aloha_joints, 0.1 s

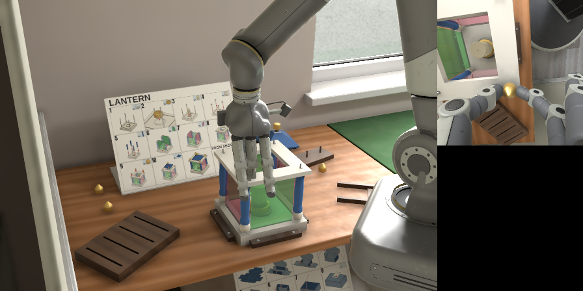R joints 19 9 13 127 -20 50 -143, 458 -63 205, 1 -4 -100, -62 79 -4, 19, tips 0 -23 175, 30 102 174, 0 19 177, -30 105 172. Torso joints 776. Base. Camera 22 922 793, 41 -80 -44, -89 -45 -1
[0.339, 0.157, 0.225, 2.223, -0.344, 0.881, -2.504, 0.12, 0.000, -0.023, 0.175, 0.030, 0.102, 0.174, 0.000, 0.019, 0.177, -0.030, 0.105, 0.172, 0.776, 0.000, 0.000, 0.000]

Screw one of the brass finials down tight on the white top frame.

[0.339, 0.163, 0.225, 2.226, -0.344, 0.870, -2.498, 0.03, 0.000, -0.015, 0.172, 0.030, 0.108, 0.169, 0.000, 0.008, 0.172, -0.030, 0.108, 0.170, 0.776, 0.000, 0.000, 0.000]
